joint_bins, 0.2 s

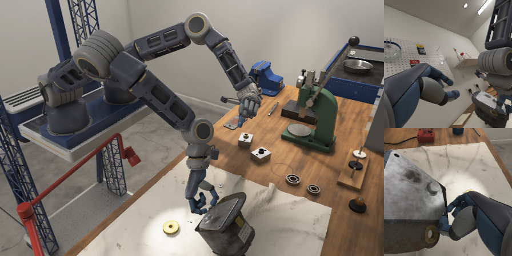R joints 13 54 29 89 101 -51 18, 835 -169 72, 71 4 -70, -40 -80 -45, 7, tips 15 25 91, 15 53 92, 6 37 63, -8 34 57. L joints 36 63 39 84 -99 -67 55, 809 47 233, 19 -89 -41, -40 31 -86, 6, tips 13 -26 104, 13 -53 105, 5 -36 62, -8 -34 55. Torso joints 625. Camera 1123 -674 704, -48 70 -54, 83 56 -1

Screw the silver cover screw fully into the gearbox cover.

128 128 128 127 129 127 128 22 128 128 128 128 128 128 128 128 127 128 128 128 128 128 128 128 128 128 128 21 128 128 128 128 128 128 128 128 128 128 128 128 128
